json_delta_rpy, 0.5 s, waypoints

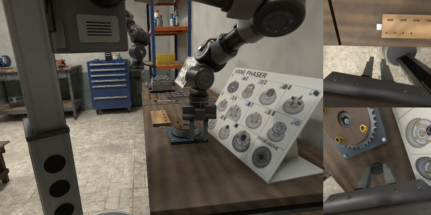R 316 -296 51, 0 0 -100, 79 -61 0, 32. L 380 221 133, 0 0 -100, -66 -75 0, 20. Base. Camera -165 -767 352, 55 79 -27, 81 -58 -3

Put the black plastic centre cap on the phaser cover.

{"right": {"position": {"x": 30.3, "y": 76.9, "z": 46.4}, "rotation": {"roll": -0.1, "pitch": 0.2, "yaw": 5.8}, "grip": 0.00}, "left": {"position": {"x": -0.1, "y": 0.1, "z": 0.0}}}
